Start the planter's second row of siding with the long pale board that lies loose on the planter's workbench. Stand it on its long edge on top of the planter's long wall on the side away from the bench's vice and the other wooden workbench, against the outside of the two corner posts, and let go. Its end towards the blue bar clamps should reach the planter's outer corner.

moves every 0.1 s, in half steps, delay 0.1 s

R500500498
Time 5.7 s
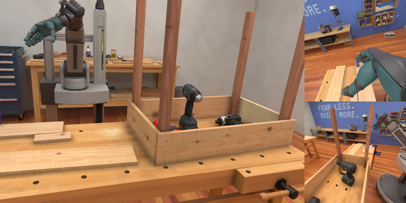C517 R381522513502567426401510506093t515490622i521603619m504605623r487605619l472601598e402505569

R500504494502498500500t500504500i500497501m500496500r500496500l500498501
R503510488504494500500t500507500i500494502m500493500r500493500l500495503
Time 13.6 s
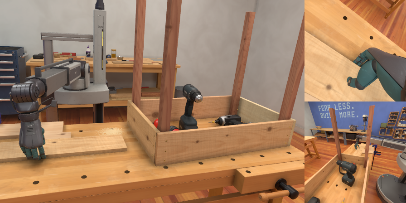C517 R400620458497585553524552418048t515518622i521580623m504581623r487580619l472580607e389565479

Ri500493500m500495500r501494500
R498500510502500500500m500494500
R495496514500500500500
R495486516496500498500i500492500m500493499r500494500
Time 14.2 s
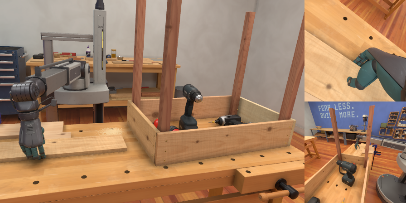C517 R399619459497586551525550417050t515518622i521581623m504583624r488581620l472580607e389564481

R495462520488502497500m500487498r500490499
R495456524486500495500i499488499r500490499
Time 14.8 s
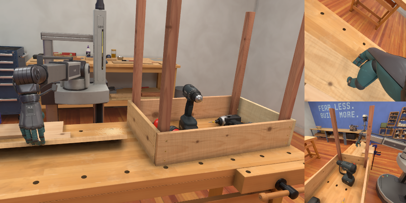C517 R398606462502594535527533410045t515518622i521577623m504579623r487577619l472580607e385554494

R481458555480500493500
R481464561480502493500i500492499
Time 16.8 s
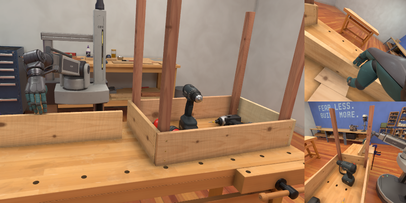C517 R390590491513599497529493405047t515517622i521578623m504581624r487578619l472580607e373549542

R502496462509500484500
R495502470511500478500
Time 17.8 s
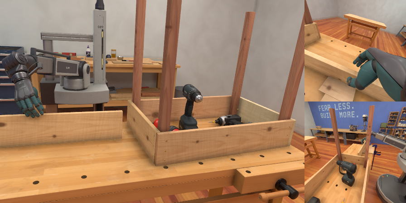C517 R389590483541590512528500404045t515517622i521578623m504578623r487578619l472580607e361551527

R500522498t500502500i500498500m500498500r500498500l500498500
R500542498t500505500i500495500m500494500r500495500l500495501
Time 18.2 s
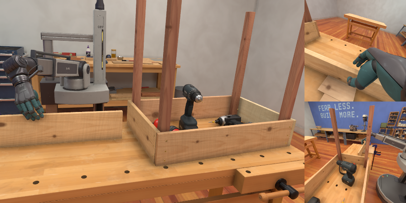C517 R389594483541591512528500404042t515519622i521576623m504576623r487576619l472578607e361555528

R500544500t500510500i500494500m500494500r500495500l500494500
R500532498t500504500i500495500m500495500r500495500l500497500
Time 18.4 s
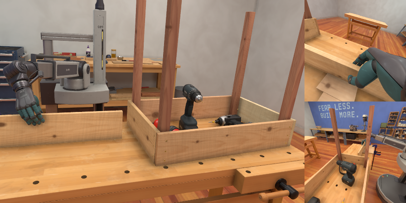C517 R389600484541591513529500404030t515525622i521569623m504569623r487569619l472572608e361560528

R500518498t500503500i500497500l500499500
Rt500506498i500494499m500496499l500498500
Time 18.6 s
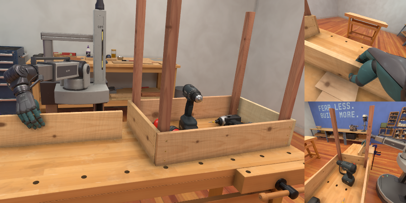C517 R389603484541591513529500404023t515529622i521567623m504566623r487567619l472569608e361563528

Rt500501500i500499500m500499500l500499500
Rl500498500
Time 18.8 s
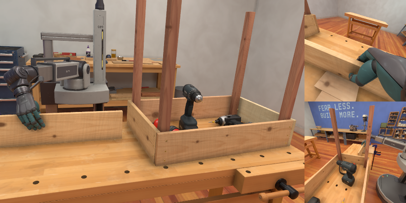C517 R389605484541591513529500404018t515531622i521564623m504564623r487565619l472568608e361563528

Rt500505500
Rt504526491
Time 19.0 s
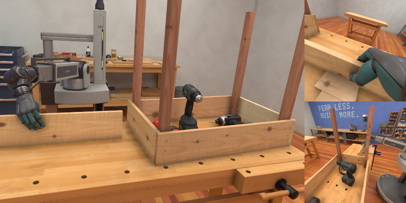C517 R389605484540591513529500404018t515531622i521564623m504564623r487565619l472567608e361563528

Rt507536480
Rt507535478
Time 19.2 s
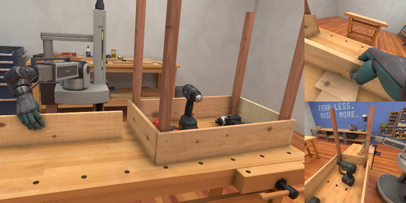C517 R389605484540591513529500404013t516538621i521566623m504565624r487565620l472566608e361563528

Rt507534476i500497500
Rt506533475
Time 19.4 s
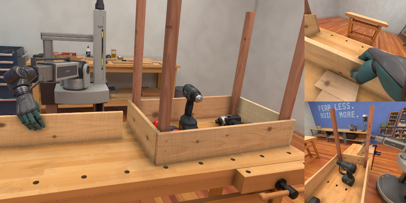C517 R389605484540591513530500405012t517541620i521568623m504568624r487567620l472567608e361563528

R500500498t506533475m500495498l501500500
Rt506532476i500494499
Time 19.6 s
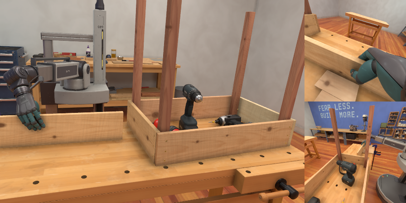C517 R389605484540591513530501405012t517542619i521569624m504569624r487568620l472567608e361563527

Ri500493499r501496499
hold
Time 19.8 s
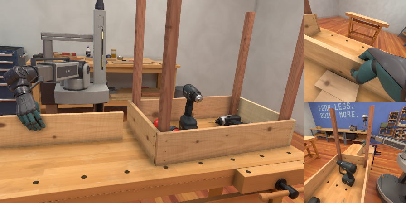C517 R389605484540591513531500405012t517543618i521570624m504569624r487568620l472568608e361563527

hold
hold
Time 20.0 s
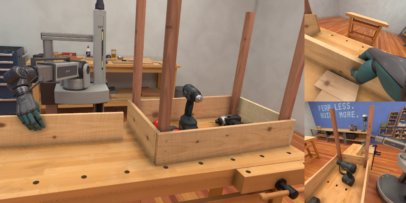C517 R389605484540591513531500405011t518543618i522571624m504570624r487569620l473568608e361563527

hold
R500498498
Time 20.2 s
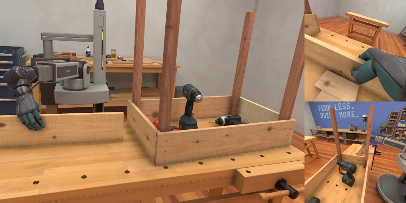C517 R389605484540591513530500405011t518544618i522571624m504570624r487569620l473568608e361563527

hold
hold
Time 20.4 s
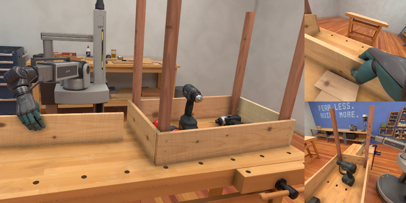C517 R389605483540591513530500405011t518544618i522571624m504570624r487569620l473568608e361563527

hold
R500490500
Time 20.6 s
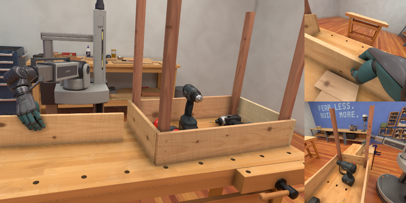C517 R389605483540591513530500405011t518544618i522571624m504570624r487569620l473568608e361563527

R500478500
R500464498
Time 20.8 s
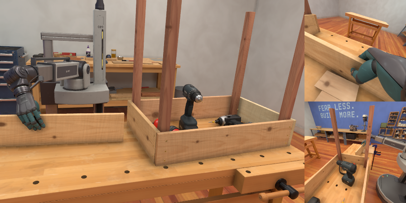C517 R389604483540591513530500405011t519545617i521573624m503570624r487568620l473568608e361563527

R498452498t503527479i500488499
R498438500t502526480i500486498
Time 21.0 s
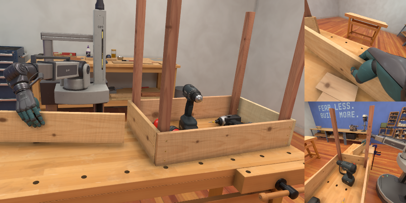C517 R389600483540591513529500404011t520547617i521575624m503571624r488568620l473567608e361560527

R498430500i500485498r500497499
R498436498
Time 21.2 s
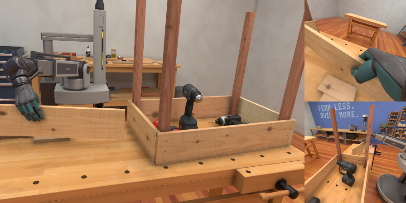C517 R389593483540591513529500404011t520547617i521575624m503571624r488567620l473567608e361555527

R498448498t501525481m501491498
R500460500
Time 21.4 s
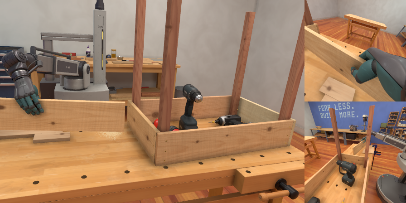C517 R389586483540591513529500404011t520547616i521575624m503571624r487568620l473567608e361549527

R500472500
R500484498
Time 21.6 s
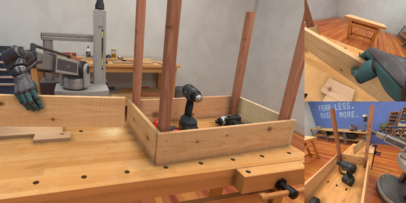C517 R389583483540591513529500404011t520547616i521575624m504571625r487568620l473567608e361546527

hold
hold
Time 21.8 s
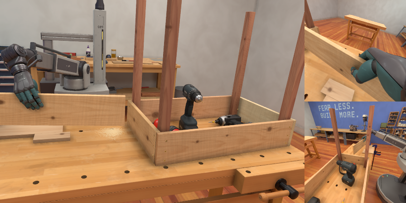C517 R389582483540591513529500404011t520547616i521575624m504571625r487568620l473567608e361544527

hold
hold
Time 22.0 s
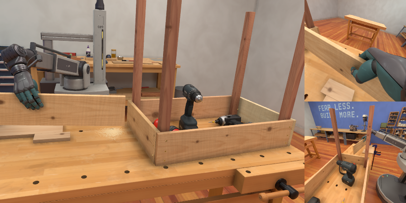C517 R389582483540591513529500404011t520547616i521575624m504571625r487568620l473567608e361544527

hold
R500498500
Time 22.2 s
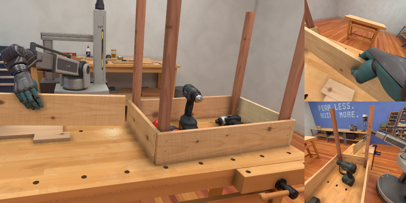C517 R389582483540591513529500404011t520547616i521575624m504571625r487568620l473567608e361544527

hold
hold
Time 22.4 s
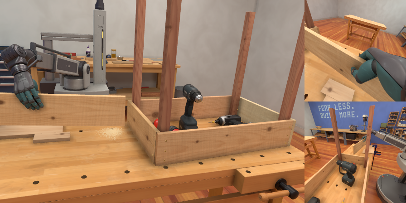C517 R389582483540591513529500404011t520547616i521575624m504571625r487568620l473567608e361545527

R498496500
hold
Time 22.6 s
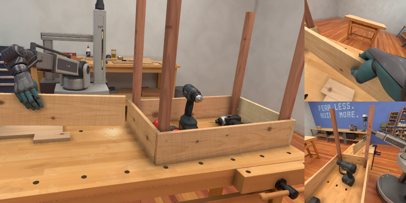C517 R389582483540591513529500404011t520547616i521575624m504571625r487568620l473567608e361545527

hold
hold
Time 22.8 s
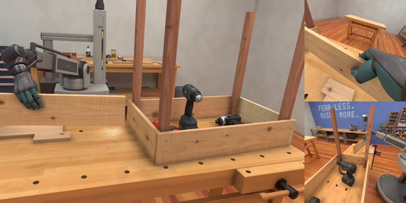C517 R389582483541591513529500404011t520547616i521575624m504571625r487568620l473567608e361545527

hold
hold
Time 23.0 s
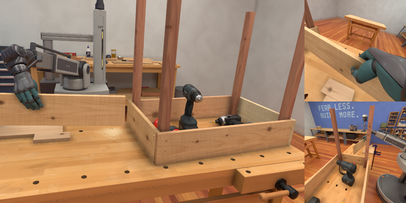C517 R389582483541591513529500404011t520547616i521575624m504571625r487568620l473567608e361545527

R498492506500498500500
R495486512500494500500
R493480522500492500500
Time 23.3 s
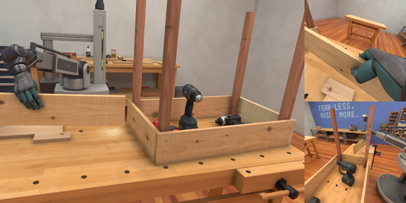C517 R389582484540591513530501405011t520547616i521575624m504571625r487568620l473567608e361544527

R491476530500488500500
R488470539502484500500
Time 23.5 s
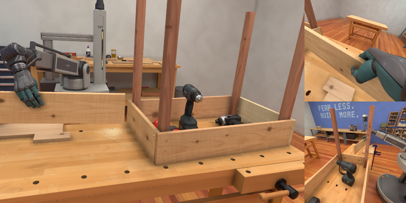C517 R388580486540591514533501405011t520547616i521575624m504571625r487568620l473567608e360543528

R488464547502482500500
R489458558502480500500
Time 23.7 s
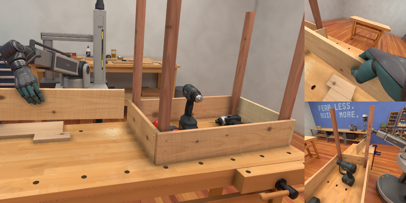C517 R387578491539590517538501407011t520547616i521575624m504571625r487568620l473567608e358541530

R493454568502476500500
R501452574504474502500
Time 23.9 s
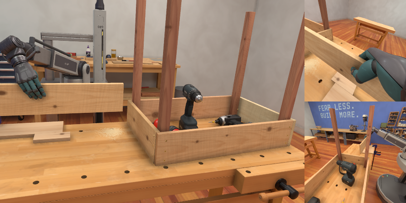C517 R386573497537590520545502410011t520547616i521575624m504571625r487568620l473567608e357537534

R512448579504476502500
R528448581506478502500
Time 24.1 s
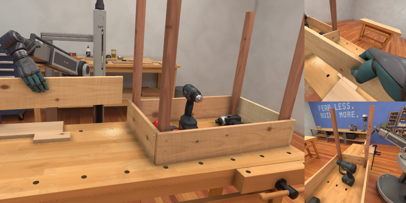C517 R386569505535591525553503415011t520547616i521575624m504571625r487568620l473567608e356533538

R542452580506482502500
R559456573506486502500
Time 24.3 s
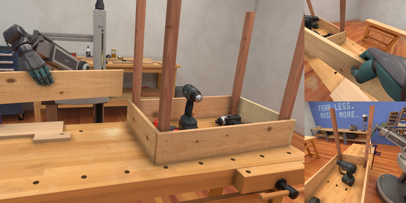C517 R389563515532590529559505420011t519547616i521575624m504571625r487568620l473567608e358529543

R569460567506490502500
R577464562506494502500
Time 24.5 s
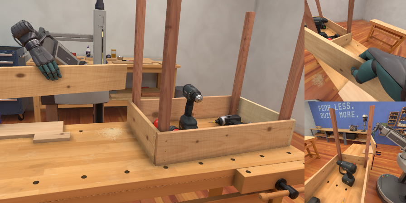C517 R395559523529590532563507423011t519547616i521575624m504571625r487569620l473567608e363525549

R581468556506498502500
R584470552506500502500
